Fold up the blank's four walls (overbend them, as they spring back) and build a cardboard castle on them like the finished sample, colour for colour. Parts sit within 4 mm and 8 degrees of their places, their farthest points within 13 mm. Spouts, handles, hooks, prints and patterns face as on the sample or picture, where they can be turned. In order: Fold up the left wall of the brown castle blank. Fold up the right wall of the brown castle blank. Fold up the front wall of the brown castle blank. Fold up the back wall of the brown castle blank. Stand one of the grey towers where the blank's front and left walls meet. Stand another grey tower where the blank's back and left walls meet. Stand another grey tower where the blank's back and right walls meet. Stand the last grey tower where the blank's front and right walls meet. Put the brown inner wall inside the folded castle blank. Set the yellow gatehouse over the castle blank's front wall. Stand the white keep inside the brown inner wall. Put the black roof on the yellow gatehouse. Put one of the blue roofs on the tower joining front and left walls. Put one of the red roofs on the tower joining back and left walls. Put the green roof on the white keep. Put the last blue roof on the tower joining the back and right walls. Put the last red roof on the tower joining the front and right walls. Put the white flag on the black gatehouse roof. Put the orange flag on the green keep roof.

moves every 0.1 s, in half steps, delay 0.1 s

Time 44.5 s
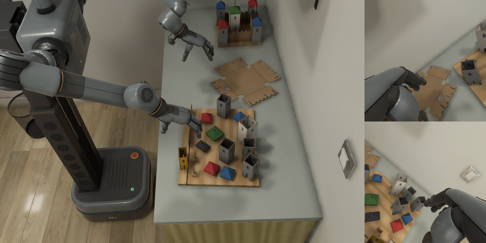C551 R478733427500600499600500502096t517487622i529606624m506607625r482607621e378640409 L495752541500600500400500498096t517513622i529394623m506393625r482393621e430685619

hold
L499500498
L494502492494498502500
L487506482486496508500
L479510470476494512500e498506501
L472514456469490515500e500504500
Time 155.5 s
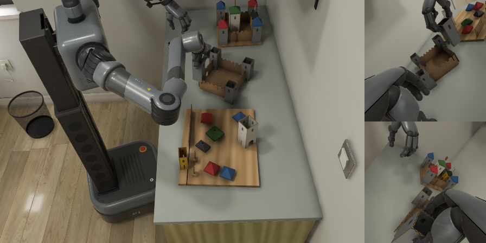C551 R497762546494600499546503589038t517519623i526574625m506574624r487542557e468713435 L473764614500600500415500552045t517484623i526422624m506422624r485422621e371691654

R492528535500514500500
R495528513500506500500
R497520502
R500510500
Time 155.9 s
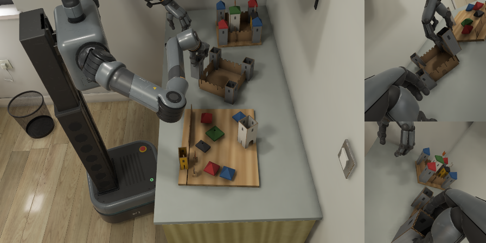C551 R496767553494600499554504584038t517519623i526574625m506574624r487542557e471720443 L473764614500600500415500552045t517484623i526422624m506422624r485422621e371691654

hold
hold
hold
Re494514502
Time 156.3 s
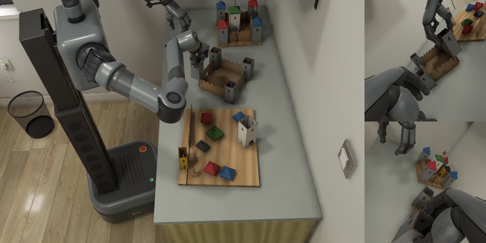C551 R496768553494600499554504584038t517519623i526574625m506574624r487542557e471720443 L473764614500600500415500552045t517484623i526422624m506422624r485422621e371691654

Re483546507
Re474570511
R502500499e468580517
Re466580524
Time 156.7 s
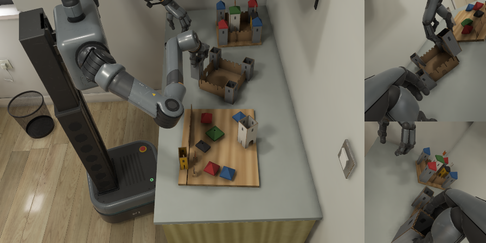C551 R496768553494600500553504585038t517519623i526574625m506574624r487542557e468729444 L473764613500600500415500552045t517484623i526422624m506422624r485422621e371691654

R502500499500502500500e462578529
Re459576536
Re464558532
hold
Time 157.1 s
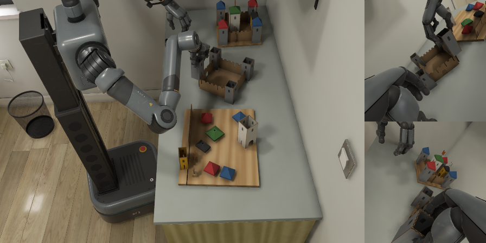C551 R496768553494600500554503584038t517519623i526574625m506574624r487542557e460745450 L473764614500600500415500552045t517484623i526422624m506422624r485422621e371691654

Rt500512498m500495499r500501499
hold
hold
R500504500499500498500
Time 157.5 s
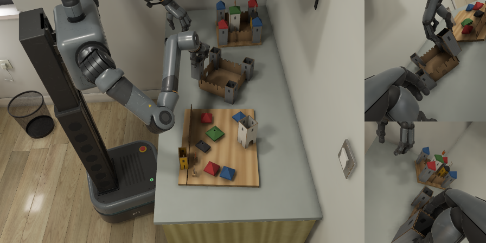C551 R496768553494600500554504584038t516519623i526574625m506574625r486543556e458749452 L473764613500600500415500552045t517484623i526422624m506422624r485422621e371691654

R500510500
R500516500
R498520501
R497522500502498499500
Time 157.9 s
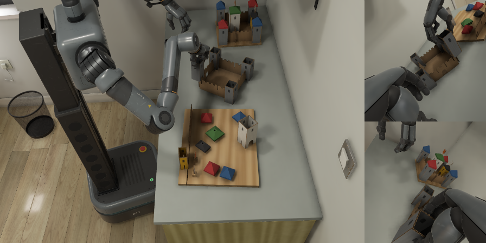C551 R496771553495600499554504584038t516519623i526574625m506574625r486543556e457749452 L473764614500600500415500552045t517484623i526422624m506422624r485422621e371691654

R499524498
R499530498
R498534501
R498538501
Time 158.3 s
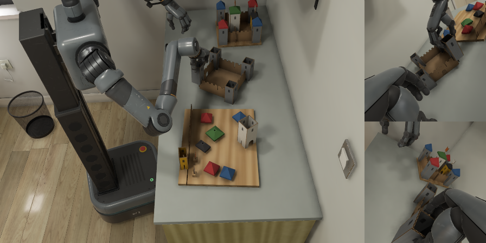C551 R496776553495600500553503585038t516519623i526574625m506574625r486543556e455751451 L473764613500600500415500552045t517484623i526422624m506422624r485422621e371691654

R499540498
R499540498
R499538498
R499532498
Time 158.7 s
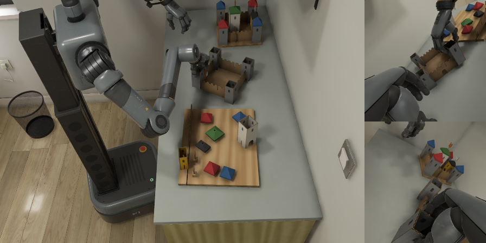C551 R495785553495600500553503585038t516519623i526574625m506574624r486543556e452753451 L473764614500600500415500552045t517484623i526422624m506422624r485422621e371691654

R499524498
R499516498500502497500
R497510500501500494500
R497506500499500496500t502512498
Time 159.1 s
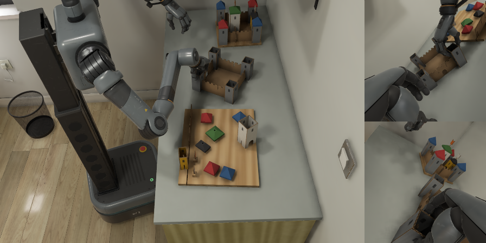C551 R495788553497600500553501585038t516519623i526573625m506574624r486543556e450754450 L473764614500600500415500552045t517484623i526422624m506422624r485422621e371691654

hold
R502504499500500500500
hold
R500500500
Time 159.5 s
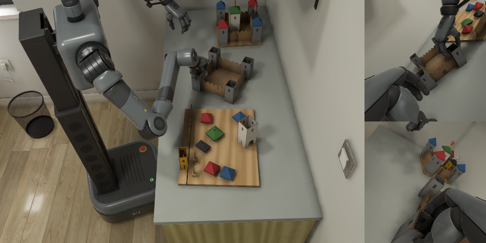C551 R495788553498600500553501585038t516519623i526573625m506574624r486543556e450754450 L473764614500600500415500552045t517484623i526422624m506422624r485422621e371691654

hold
hold
hold
R500500500
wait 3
Rt502511498
Rt501505499i500497499m500498499
Rt499500500i500501500m500501500
Rt500499500
Rt500499500i500502500m500502500
Rt500499500i500502500m500502500
Rt500497500i500503500m500503500
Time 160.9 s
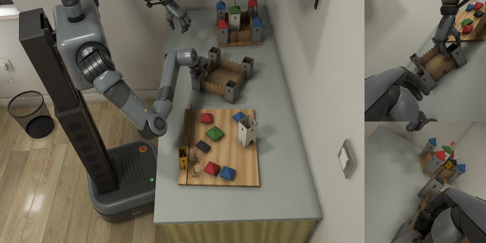C551 R495788553498600500553501585043t516517623i526576625m506577624r486543556e450754450 L473764614500600500415500552045t517484623i526422624m506422624r485422621e371691654

Rt500492500i501507500m500507500r500498504
Rr500499505
Rt500496500r500499505
Rt500501500i500500501m500499500r500499506
R500494500t500499500i500502500m500502500
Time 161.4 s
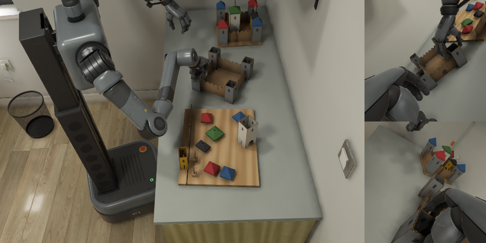C551 R495788553498600500553501585057t516510623i527583625m506583624r487542561e450754450 L473764614500600500415500552045t517484623i526422624m506422624r485422621e371691654

R500486497r500499504
R500468497
R498446497500498500500t501501500i500499500m500499500
R498440487500490500500t501507500i499494500m500493500
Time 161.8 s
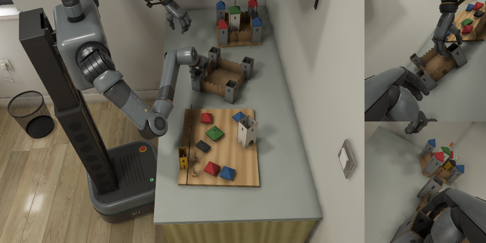C551 R495783552498600500553501585059t516509623i527585625m506585624r487540566e452753450 L473764614500600500415500552045t517484623i526422624m506422624r485422621e371691654

R496452473502478499500t500513500i499488500m500488500
R494472463503470498500t500512500i499488500m500488500
R492492457503466498500t500510500i499488500m500488500
R493502456503462498500t500508500i500495500m500495500
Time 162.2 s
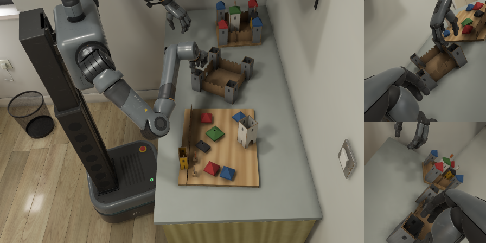C551 R494775548499600501541499591038t517520624i526574625m506574625r487540566e453749444 L473764614500600500415500552045t517484623i526422624m506422624r485422621e371691654

R493504459503462498500t500502500i500495500m500495500
R493506459503464498500t500503500
R493506456503464498500t500501500m500498500
R493504456503464498500t501506499i500496499m500497499r500500498
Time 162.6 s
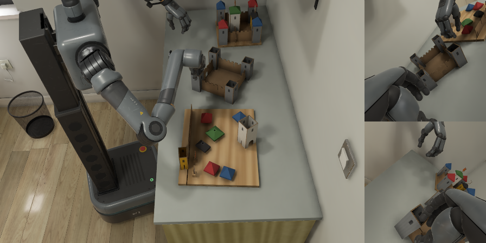C551 R492776537501600504511496599024t517526624i525566625m506566625r487540566e450741432 L473764614500600500415500552045t517484623i526422624m506422624r485422621e371691654

R493504456503464498500t500501500i500499500m500499500r500500501
R493506456503464498500t500505499i500497499m500497499r500500499
R493506456503462498500t499499500i500501500m500501500r500500501
R493506459503462498500
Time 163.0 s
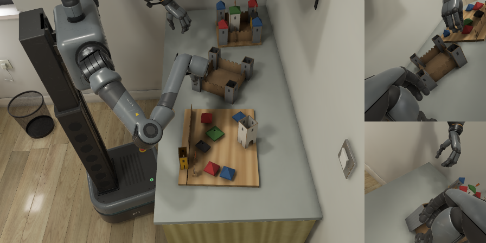C551 R491777529501600507488493599019t517529623i525564624m506564624r487540566e449737428 L473764613500600500415500552045t517484623i526422624m506422624r485422621e371691654

R493506459503464498500i500502501m500502501
R493504456502464496500
R493504456504464495500
R493506456504464495500
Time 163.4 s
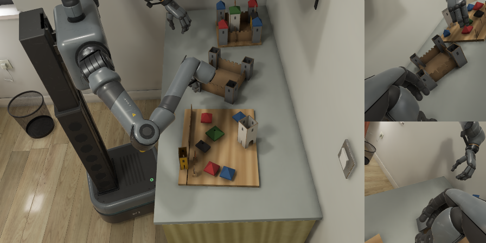C551 R489777519501599511458491590021t516528623i525566625m506566625r487540567e447734424 L473764614500600500415500552045t517484623i526422624m506422624r485422621e371691654

R493506459502464496500
R492506457501462494500
R493504456503462493500
R493504456503464493500
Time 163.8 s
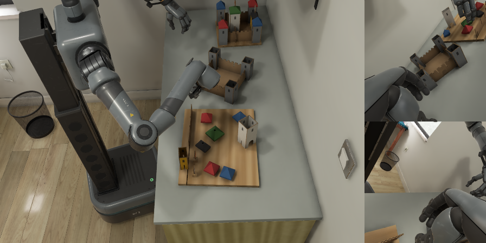C551 R487779510502599514435491575021t516528623i525566625m506566625r487540567e446732422 L473764614500600500415500552045t517484623i526422624m506422624r485422621e371691654

R495506457501464494500
R493506456503464493500
R493506459503464493500
R492506457503464493500
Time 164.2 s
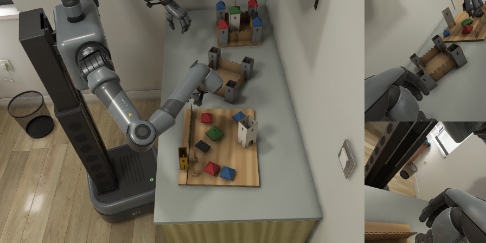C551 R486780500503598517417493555021t516528623i525566625m506566625r487540567e445730420 L473764614500600500415500552045t517484623i526422624m506422624r485422621e371691654

R493504456503464493500
R493504456503464493500
R493506459503464493500
R493506459503466493500
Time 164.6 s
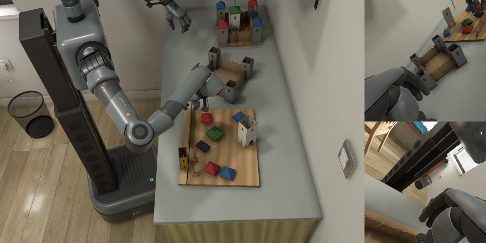C551 R484780492503598520406496533021t516528623i525566625m506566625r487540567e444728419 L473764613500600500415500552045t517484623i526422624m506422624r485422621e371691654

R494508460503466493500
R495512469502474496500
R497516482500486497500
R500514493
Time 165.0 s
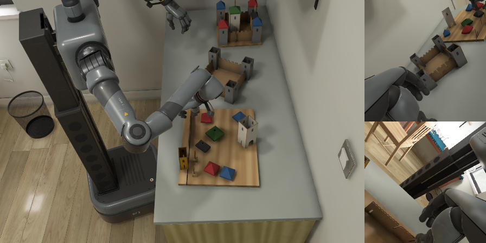C551 R483782484502597523401500510021t516528623i525566625m506566625r487540567e443726417 L473764613500600500415500552045t517484623i526422624m506422624r485422621e371691654

hold
R500502500500500500500
hold
hold
R500504503
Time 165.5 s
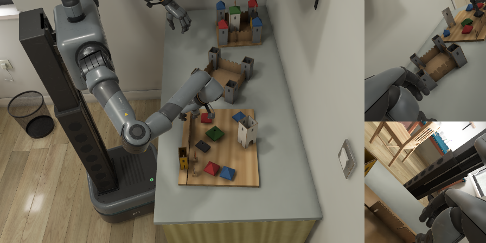C551 R483784483502597524400500508021t516528623i525566625m506566625r487540567e442726417 L473764614500600500415500552045t517484623i526422624m506422624r485422621e371691654

R499510506i500498500m500499500
R500522507t500501500
R501534509t501505499i500496499m500497499r500500499
R500540507t500502501i500499500m500498500r500500501
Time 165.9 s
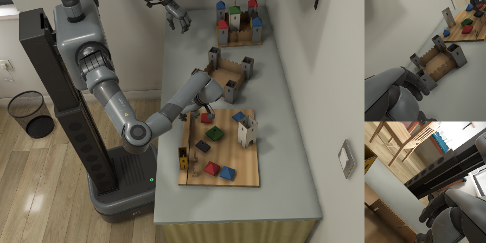C551 R483788484502597523400500508019t517529623i525564625m506565625r487540567e443729418 L473764614500600500415500552045t517484623i526422624m506422624r485422621e371691654

R500538503t500502500i500498500m500498500r500501500
R500532500t500505499i500496499m500497499r500500498
R500526500t500501500i500499500m500499500r500499500
R500516500t500504499i500498499m500498499r500499500
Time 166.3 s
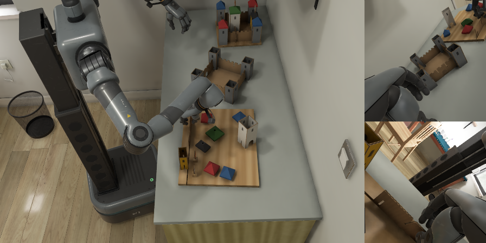C551 R483795485502597523400500508011t517533623i525560624m506562624r487541565e442732420 L473764613500600500415500552045t517484623i526422624m506422624r485422621e371691654

Rt500499501i500501501m500499501r500500501
Rt500502500i500499500m500499500
Rt501507498i500496499m500497499r500501498
Rt500499500i500499500m500499500r500500501
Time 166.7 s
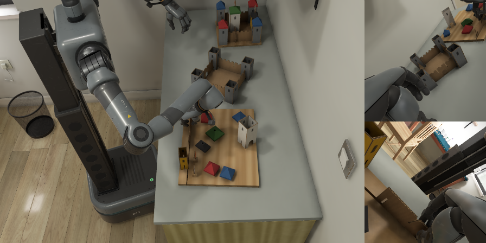C551 R483797485502597523400500508010t517534623i525560625m506561625r487540566e442732420 L473764614500600500415500552045t517484623i526422624m506422624r485422621e371691654

Rt500502501i500497501m500496501r500500501
Ri500497501
Ri499495500m500495500
Rt500505500i499494499m500494499
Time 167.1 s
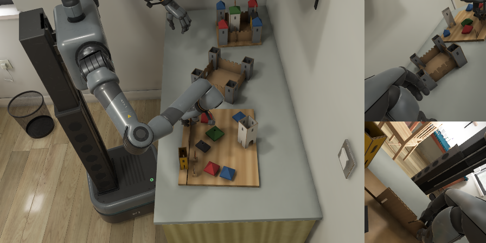C551 R483797485502597523400500508004t517536624i524557625m506557625r487540567e442732420 L473764614500600500415500552045t517484623i526422624m506422624r485422621e371691654

R500496500t500505500
R500492500t500504499i500498499m500499499r500500499
R500482500t501507497i500497498m500498498r500500497
R500474500
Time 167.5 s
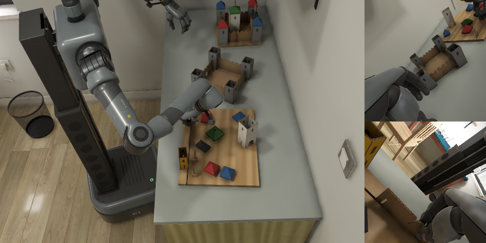C551 R483796485502597523400500508000t517538624i524554625m506554625r487540566e442731419 L473764613500600500415500552045t517484623i526422624m506422624r485422621e371691654

R499474498t501508498i500495499m500496499r500500497
R499480498r500500497
R500488500
Ri500494498r500500497
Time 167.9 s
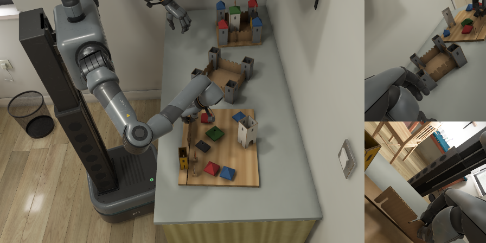C551 R483791485502597523400500508000t517538624i524554625m506554625r487540563e442730419 L473764614500600500415500552045t517484623i526422624m506422624r485422621e371691654

R500500500
hold
Rt501508497r500501498
R500494500
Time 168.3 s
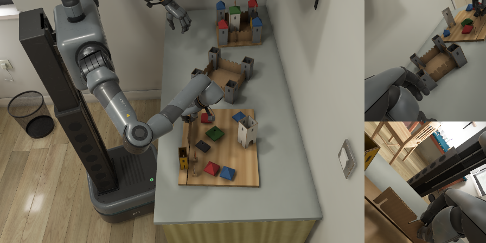C551 R483790485502597523400500508000t517538624i524554625m506554625r487541559e443730419 L473764613500600500415500552045t517484623i526422624m506422624r485422621e371691654

R500484500
R503468505
R508452514498502501500
R520448532500506503500
